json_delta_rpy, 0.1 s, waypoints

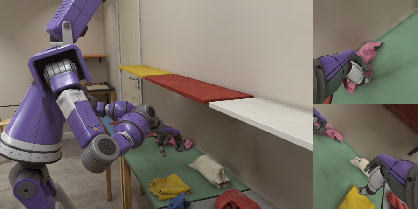R 455 -150 133, 14 1 -99, 96 26 13, 55, tips 15 12 124, 21 82 126, 4 82 126, -12 83 121. L 562 264 15, 5 0 -100, -100 0 -5, 13, tips 16 -34 123, 21 -62 125, 4 -61 125, -13 -58 122. Base. Camera 17 -1287 605, 31 93 -22, 95 -32 -2

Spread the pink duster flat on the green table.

{"right": {"position": {"x": 0.3, "y": -0.4, "z": 0.0}, "thumb": {"thumb_x": 0.1, "thumb_y": 0.2, "thumb_z": 0.0}, "index": {"index_x": 0.0, "index_y": 0.1, "index_z": 0.0}, "middle": {"middle_x": 0.0, "middle_y": 0.1, "middle_z": 0.0}, "ring": {"ring_x": 0.0, "ring_y": 0.1, "ring_z": 0.0}}, "left": {"position": {"x": 0.3, "y": -0.1, "z": -0.3}, "rotation": {"roll": -0.1, "pitch": -0.7, "yaw": 0.0}, "grip": 0.33, "thumb": {"thumb_x": -0.8, "thumb_y": 11.1, "thumb_z": 1.2}, "index": {"index_x": 0.0, "index_y": -8.8, "index_z": 0.5}, "middle": {"middle_x": 0.0, "middle_y": -9.4, "middle_z": 0.3}, "ring": {"ring_x": 0.0, "ring_y": -12.5, "ring_z": 0.0}}, "base": {"forward": 0.3, "left": 0.1, "turn_left": 0.0}}
